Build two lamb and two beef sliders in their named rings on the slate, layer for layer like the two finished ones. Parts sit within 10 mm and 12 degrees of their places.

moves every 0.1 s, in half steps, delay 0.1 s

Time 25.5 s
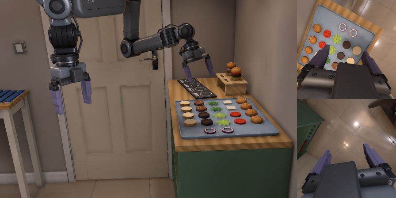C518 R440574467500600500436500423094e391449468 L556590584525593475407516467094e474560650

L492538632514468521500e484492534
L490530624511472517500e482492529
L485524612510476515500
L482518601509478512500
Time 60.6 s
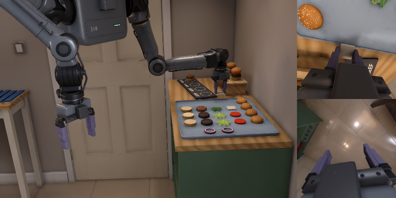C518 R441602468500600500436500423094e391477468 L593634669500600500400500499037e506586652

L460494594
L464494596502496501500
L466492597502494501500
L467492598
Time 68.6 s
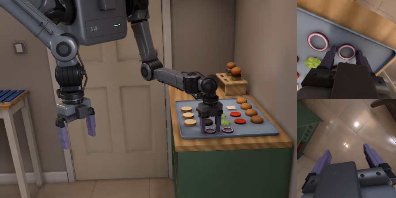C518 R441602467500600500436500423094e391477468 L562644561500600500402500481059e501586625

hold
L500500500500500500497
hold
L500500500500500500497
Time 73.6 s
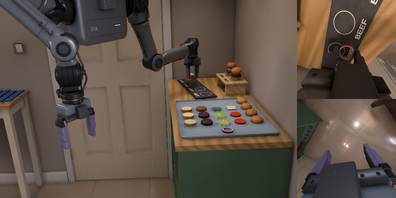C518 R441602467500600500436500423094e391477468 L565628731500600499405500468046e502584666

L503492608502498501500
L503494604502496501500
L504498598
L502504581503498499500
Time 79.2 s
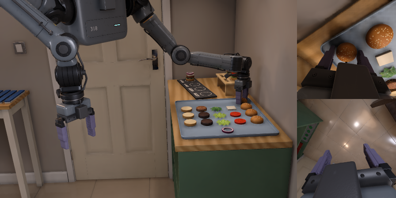C518 R441602467500600500436500423094e391477468 L621644647500600500433500425064e537571636

L500500500500500500497
hold
L500500500500500500497
L500500500
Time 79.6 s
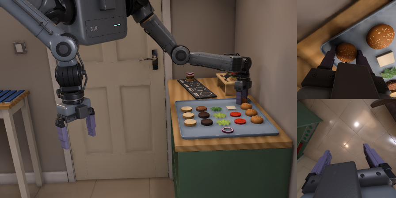C518 R441602467500600500436500423094e391477468 L621644647500600500433500425058e537571636

hold
L500500500500500500497
hold
L500498500
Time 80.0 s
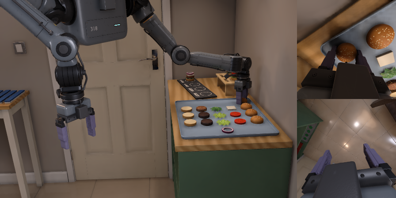C518 R441602467500600500436500423094e391477468 L621644647500600500433500425055e537571636

L500486500
L500470500500500500497
L500462500500500500496
L500462500500500500508
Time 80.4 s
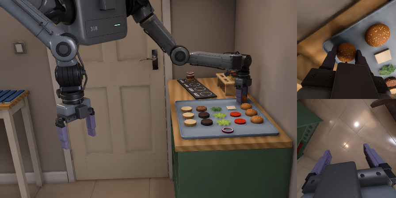C518 R441602467500600500436500423094e391477468 L621640647500600500433500425053e536572637

L500478500500500500508
L500494500
L500500500500500500508
hold
hold
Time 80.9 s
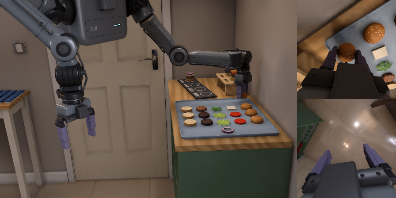C518 R441602467500600500436500423094e391477468 L621636647501600500433500425051e536572638

hold
hold
L484498509
L465496522500500500508
L440496540499498502500
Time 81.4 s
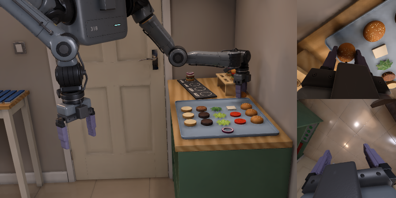C518 R441602467500600500436500423094e391477468 L619635649501600500433501425050e534573639

L424494552499496502500
L419492561500496500500
L419492565500496500508
L427492572501496503500e441518550
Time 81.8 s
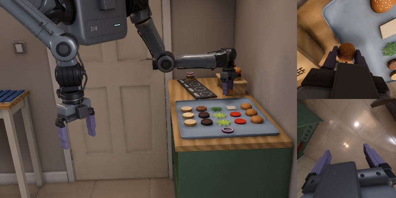C518 R441602468500600500436500423094e391477468 L602634661501600500435501424049e519582648

L434492580501496503500e452510547
L443490585500496500500e456508540
L445492589500496500500
L451492590499496502508
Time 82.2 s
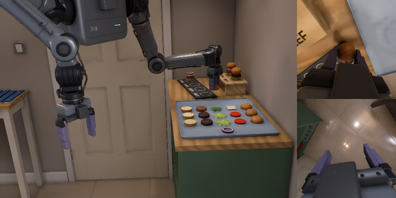C518 R441602468500600500436500423094e391477468 L586632681501600500438500421048e505585660

L458490594501496503500
L466490597502494501500
L469490599
L474492599500496500500
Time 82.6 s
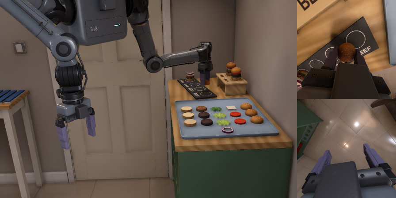C518 R441602468500600500436500423094e391477468 L579630700500600500441500419048e502585663

L477490601500496500500
L481488603502496501500
L481490603502496501500
L483492602502496501500
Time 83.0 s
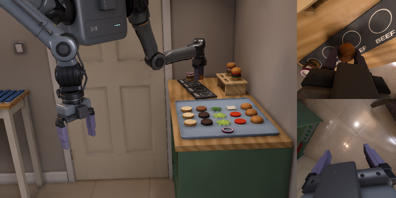C518 R441602467500600500436500423094e391477468 L573627723499600499443499418048e506582669

L483490602501496498500
L483490602501496498500
L482490600502494501500
L484492596e538454552
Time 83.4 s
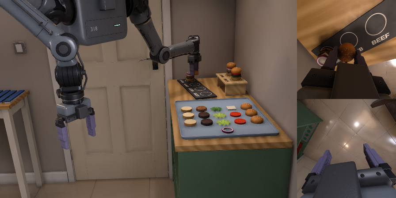C518 R441602467500600500436500423094e391477468 L569626746500600499446499416048e513576677

L485496590502496501500
L490502574502496501500
L490510556502496501500
L495516531
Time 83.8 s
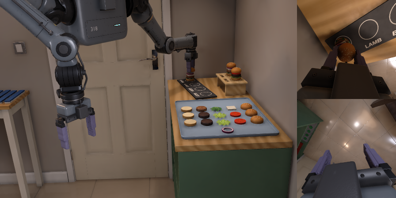C518 R441602468500600500436500423094e391477468 L566625764499600499448499414048e521566688

L499518511
L499514502
hold
L500500500
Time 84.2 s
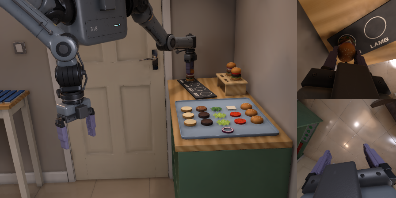C518 R441602467500600500436500423094e391477468 L566629766499600500449499414048e522563691

hold
L500500500500500500521
L500500500
hold
hold
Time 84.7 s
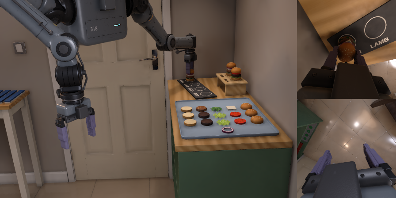C518 R441602467500600500436500423094e391477468 L566629766499600500449500414048e522563691

hold
hold
L500496500
L500478500
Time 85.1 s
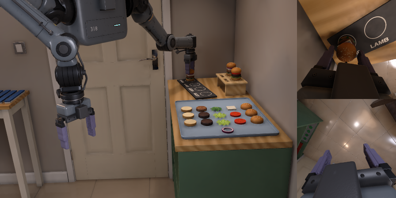C518 R441602467500600500436500423094e391477468 L566628766499600500449499414069e522563691

L499460497
L497450485500502500500
L494450465500504500500
L489468433498506499500
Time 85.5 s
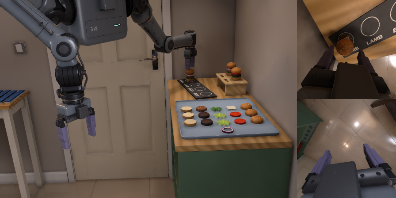C518 R441602468500600500436500423094e391477468 L565619764499600500448500415069e520565690

L484490407498506499500
L480508394498506499500
L480518389499508502500
L482522390499506502500e433538455
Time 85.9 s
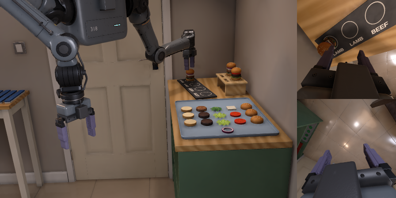C518 R441602467500600500436500423094e391477468 L562617744500600500444501417069e507576681

L481522392498506499500e436530459
L481520392498506499500e437526457
L481520392497506501500
L481522392497506501500
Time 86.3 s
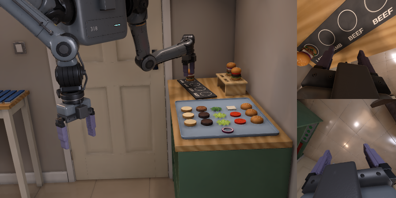C518 R441602467500600500436500423094e391477468 L558622716500600500439500420069e489585669

L483522393500506500500
L483520393500506500500
L483520393497506501500e447502476
L482520395498506499500e450498482
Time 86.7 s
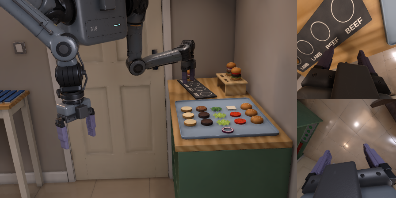C518 R441602467500600500436500423094e391477468 L554627692500600500436500423069e476586662

L482520395500506500500e452498483
L481520392499506502500e457496486
L483518393498508499500e464494492
L484518396498508499500e470492497
